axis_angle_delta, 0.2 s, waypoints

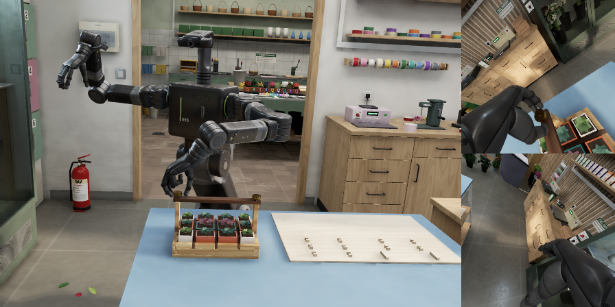R 326 -438 446, 0 0 -100, 100 0 0, 96, tips 15 -12 123, 21 106 124, 4 106 125, -13 107 122, -28 104 102. L 565 265 180, -1 1 -100, -56 83 1, 31, tips 15 -24 124, 24 -70 126, 6 -69 125, -10 -43 57, -22 -42 51. Base. Camera 1631 989 657, -86 -44 -26, -46 88 5

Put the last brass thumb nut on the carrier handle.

right position: 0.0 0.0 0.0
left position: 0.0 -0.2 0.1; rotation: -0.02 -0.01 1.00 21.5; gripper: 3.9; thumb: 0.0 0.3 0.0; index: 0.0 -0.3 0.0; middle: 0.0 -0.5 -0.1; ring: 0.0 0.1 0.4; little: 0.1 0.3 0.6
base: 0.0 0.0 0.0
